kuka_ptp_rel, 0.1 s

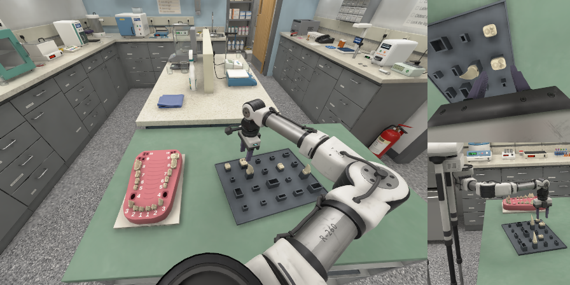R joints 67 96 -92 96 95 -87 -73, 745 -176 89, 0 0 -100, 98 20 0, 50. Torso joints 670. Base. Head -3 42. Camera 254 -5 608, 74 -5 -67, -6 -100 0

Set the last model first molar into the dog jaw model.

PTP_REL {A1 -0.12, A2 -0.19, A3 -1.15, A4 -0.05, A5 -0.30, A6 1.11, A7 0.01}
SET_torso({t1 -2.4})
